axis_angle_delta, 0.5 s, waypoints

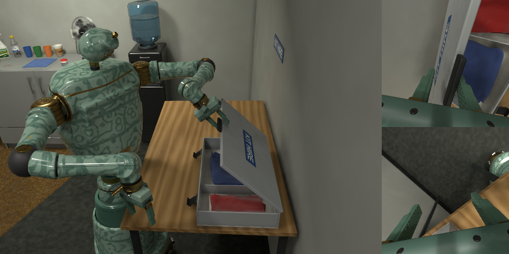R 519 -242 215, 14 1 -99, -99 0 -14, 90. L 512 255 331, 53 36 -77, -64 -43 -64, 39. Base. Camera 1133 -685 997, -55 65 -52, 78 63 -5

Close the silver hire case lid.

right position: 0.0 0.0 0.0
left position: -4.0 -2.7 -5.2; rotation: 0.32 -0.95 0.00 2.4; gripper: 4.2
base: 0.0 0.0 0.0
